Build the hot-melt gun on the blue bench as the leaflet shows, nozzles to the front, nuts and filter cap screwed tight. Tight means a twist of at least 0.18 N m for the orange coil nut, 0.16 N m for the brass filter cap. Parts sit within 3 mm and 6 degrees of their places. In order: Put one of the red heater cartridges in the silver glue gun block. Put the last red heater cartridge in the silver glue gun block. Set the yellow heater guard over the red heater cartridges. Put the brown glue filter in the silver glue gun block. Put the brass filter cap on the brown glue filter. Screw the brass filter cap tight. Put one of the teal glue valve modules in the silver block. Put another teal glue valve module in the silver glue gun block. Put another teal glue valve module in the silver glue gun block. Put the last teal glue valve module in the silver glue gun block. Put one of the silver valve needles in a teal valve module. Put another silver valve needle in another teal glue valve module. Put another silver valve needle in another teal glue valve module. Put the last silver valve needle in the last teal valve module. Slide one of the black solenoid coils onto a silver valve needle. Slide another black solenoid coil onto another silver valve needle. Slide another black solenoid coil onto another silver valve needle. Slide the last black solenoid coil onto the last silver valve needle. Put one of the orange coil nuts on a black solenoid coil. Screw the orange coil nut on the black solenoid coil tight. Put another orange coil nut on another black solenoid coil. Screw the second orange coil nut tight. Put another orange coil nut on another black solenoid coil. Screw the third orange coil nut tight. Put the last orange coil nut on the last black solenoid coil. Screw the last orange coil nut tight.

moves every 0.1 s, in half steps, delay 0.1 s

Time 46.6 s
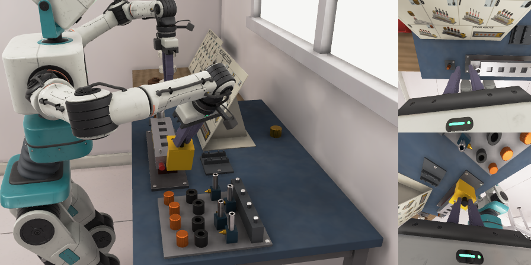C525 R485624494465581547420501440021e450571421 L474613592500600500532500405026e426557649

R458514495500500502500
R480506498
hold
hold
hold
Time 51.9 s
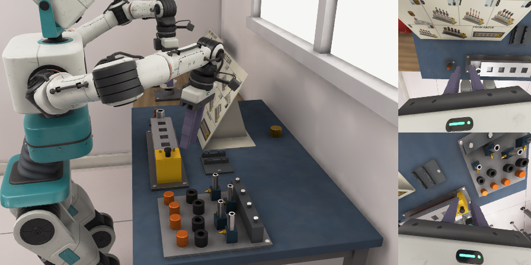C525 R494625493480598499462491408036e461559434 L474613592500600500532500405026e426557649

R553500490498464478500
R555500490498464478503
R555502490500464478500e494500494
R555502492502464476503
R555502494504462476500
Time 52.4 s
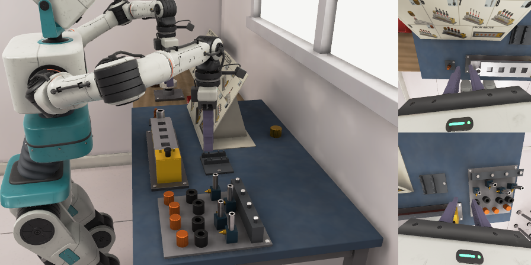C525 R509625490502600494495494400043e461559434 L474613592500600500532500405026e426557649

R552502496504462478504
R550504496506464478500
R550504496508464479503
R548504498510464479500
R544504499512464479503
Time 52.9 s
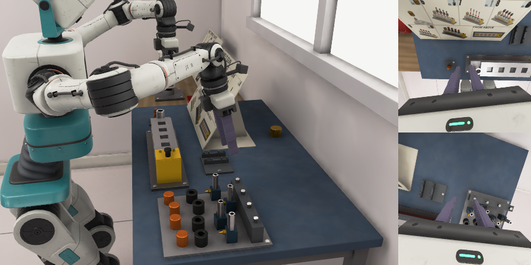C525 R523626489524597504530496405053e458564429 L474613592500600500532500405026e426557649

R540504501512462481500
R536504501514462481500
R532504501516464481500
R528504502515464483500
R520504506515466485500
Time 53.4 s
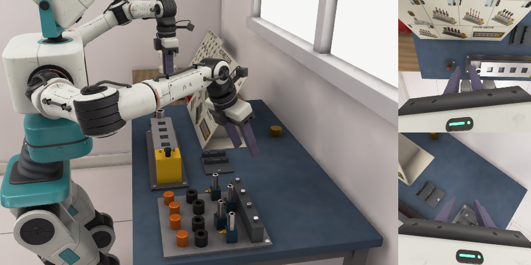C525 R534627489536589526561499421056e453571422 L474613592500600500532500405026e426557649

R514504505515470489500e487510489
R510506501511480493500
R508506501506488494500
hold
R500500500
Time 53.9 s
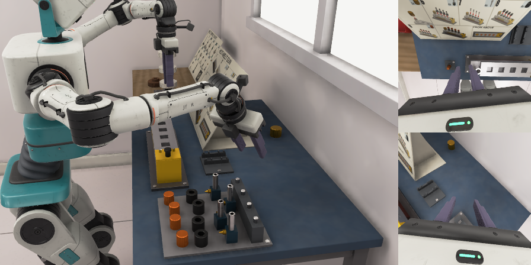C525 R538629489536582545578500438056e450575420 L474613592500600500532500405026e426556649

hold
hold
B500500503
B500500515
B500500533
